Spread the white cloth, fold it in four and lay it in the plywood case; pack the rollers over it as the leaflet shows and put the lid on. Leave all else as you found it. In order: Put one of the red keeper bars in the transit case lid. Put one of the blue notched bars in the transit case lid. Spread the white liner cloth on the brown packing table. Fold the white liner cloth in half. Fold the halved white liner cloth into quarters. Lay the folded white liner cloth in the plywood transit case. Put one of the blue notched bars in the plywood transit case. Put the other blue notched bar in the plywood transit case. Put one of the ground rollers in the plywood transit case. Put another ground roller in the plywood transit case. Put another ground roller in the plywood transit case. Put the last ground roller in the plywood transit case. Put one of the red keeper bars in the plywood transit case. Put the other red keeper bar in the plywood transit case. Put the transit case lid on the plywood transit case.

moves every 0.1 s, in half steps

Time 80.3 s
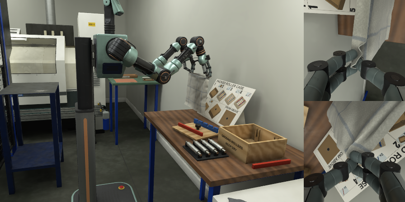C514 R595550638542590511542471586000t500495644i512501647m488502646e514548607 L576550699539591514413541474000t500507646i512496648m488498647e492547679

hold
hold
hold
hold
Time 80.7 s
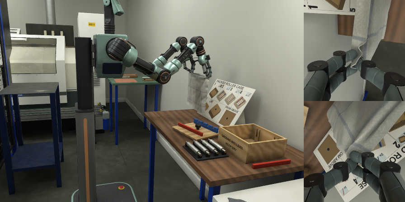C514 R595550638542590511542471586000t500495644i512501647m488502646e514548607 L576550699539591514413541474000t500507646i512496648m488498647e492547679

hold
hold
hold
hold
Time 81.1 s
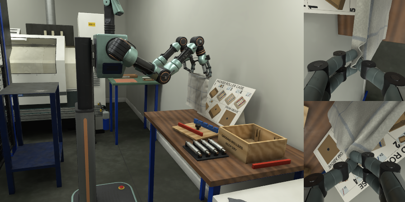C514 R595550638542590511542471586000t500495644i512501647m488502646e514548607 L576550699539591514413541474000t500507646i512496648m488498647e492547679

R493524498498500507500 L493524498498500505500
R489550498497500516500 L488552496493500509500
R483572496501500519500 L482572496490500512500
R478576491504498518500 L476576494488500509500
